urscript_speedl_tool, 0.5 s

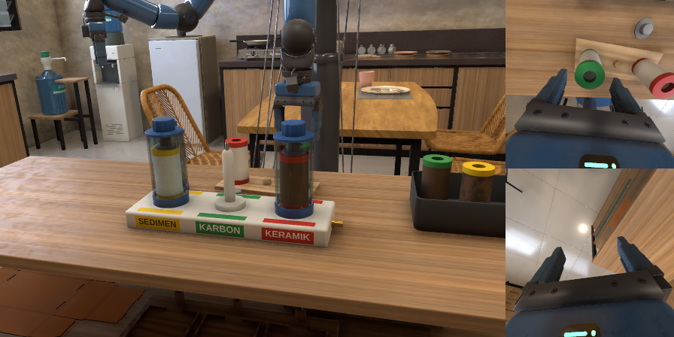R -502 115 1490, 0 100 0, 39 0 -92, 94. L 97 265 1019, 0 100 0, -92 0 40, 78. Base. Camera 409, -1 32 95, 100 4 0

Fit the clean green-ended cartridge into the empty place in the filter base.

speedl(in_tool([0.000, 0.000, 0.000, 0.00, 0.00, 0.00]), a=5) # right
rq_move(0) # right
speedl(in_tool([-0.001, 0.001, 0.050, 0.00, 0.00, 0.00]), a=5) # left
rq_move(43) # left
set_base([0.000, 0.000, 0.000])
